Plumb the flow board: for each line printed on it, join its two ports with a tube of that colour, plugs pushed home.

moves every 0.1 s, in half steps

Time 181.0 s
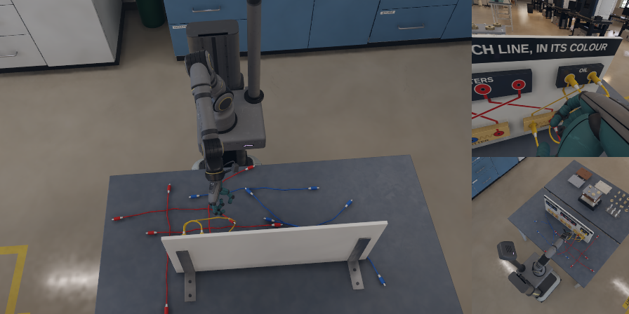C557 R487835412555581480444518419014t514520590i514558591m505536563e460772519

R613584525493442480500e426540451
R607590529489442480500
R601596532487442481500
R596602534485444481500
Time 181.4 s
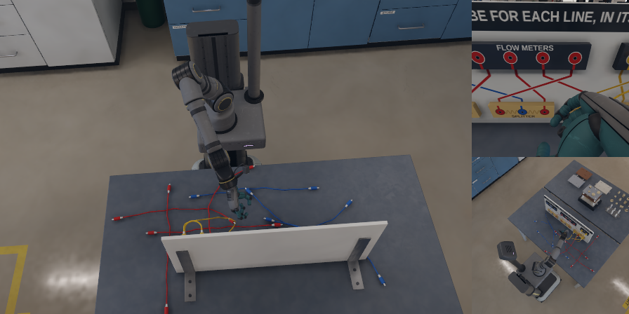C557 R505848417566575496474518405014t514520590i514558591m505536563e449779510

R588610536481450485500
R580616537479460487500
R568622535478474491500
R555624530478486493500
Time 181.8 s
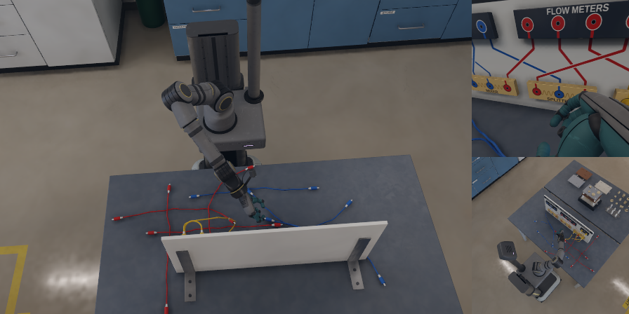C557 R518866423572569505499508400014t514520590i514558591m505536563e441792498

R539616522484494495500
R525600515490498498500
R510566508
R504536504
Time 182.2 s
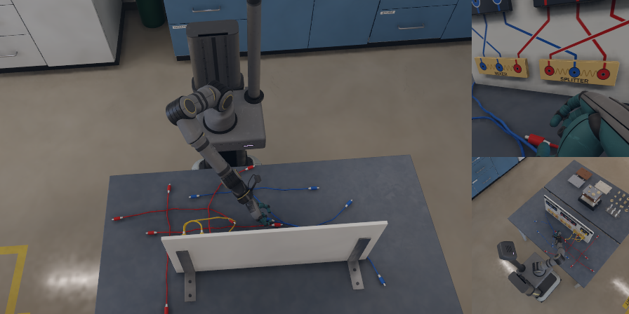C557 R524883425573568502502501400014t514520590i514558591m505536563e445799489

hold
hold
hold
hold
R493506488
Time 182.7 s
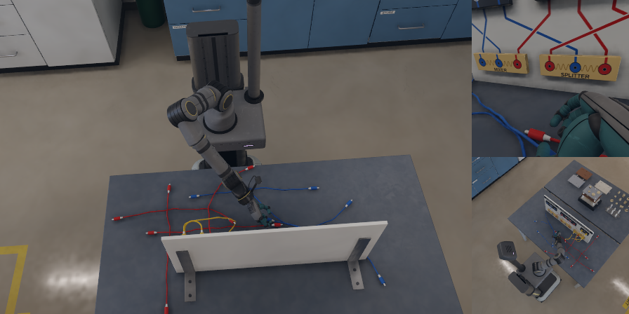C557 R524884426573568502502501400014t514520590i514558591m505536563e445800489

R487512475498500498500
R482518465
R482522463
R487528473500498500500
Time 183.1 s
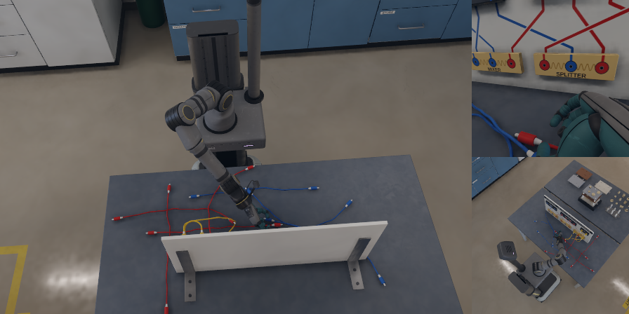C557 R522887421573568501502500400014t514520590i514558591m505536563e443805487

R491534484
R496532494
R500526498
R510518502
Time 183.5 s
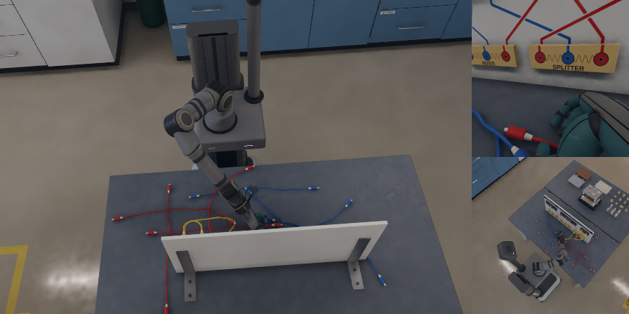C557 R521892419573568502503500400014t514520590i514558591m505536563e441810485

R520510503t500501500
R526502507
R528500509
R528498511
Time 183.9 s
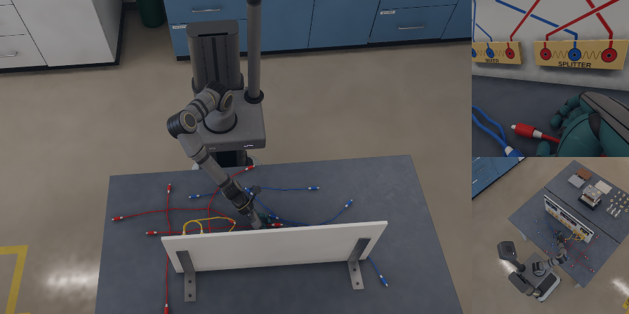C557 R524893420573568502503500400014t514521590i514558591m505536563e444809483

R528498511
R524500507
R518502503
hold
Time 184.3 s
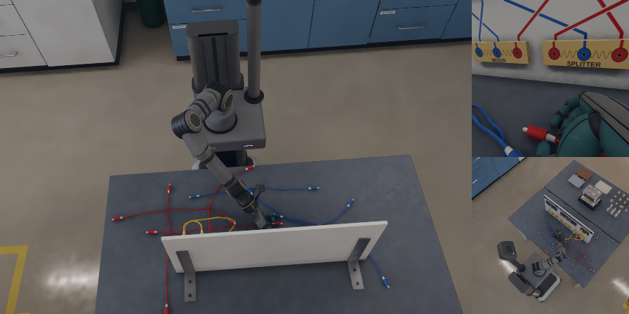C557 R528893421573568502503500400014t514521590i514558591m505536563e448808482

R506500498
hold
hold
hold
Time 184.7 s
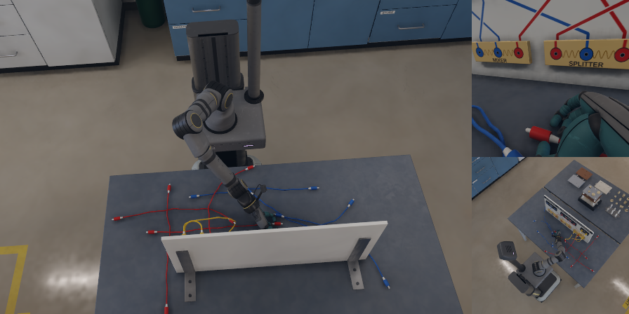C557 R529893421573568502503500400013t514521590i514558591m505536563e449808482

Rt500502500i500497500
Rt501504500i501495500
hold
Rt500503500i500495500
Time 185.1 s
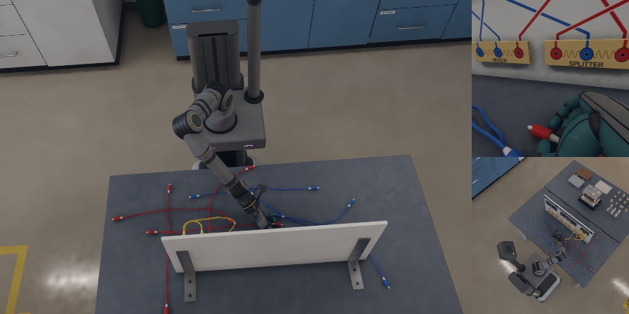C557 R529893421573568502503500400009t515524590i515554591m505536563e449808482

Rt500500501i501495500
Rt499497500i500495500
Ri501495500
Ri501495500
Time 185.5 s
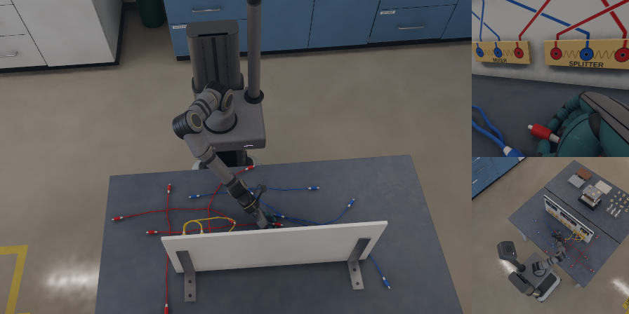C557 R529893421573568502503500400007t514522591i515549592m505536563e449808482

Rt500499500i501495500
Ri500495500
Rt500503499i500498498m500500499
Rt501509497i501494495m500500498
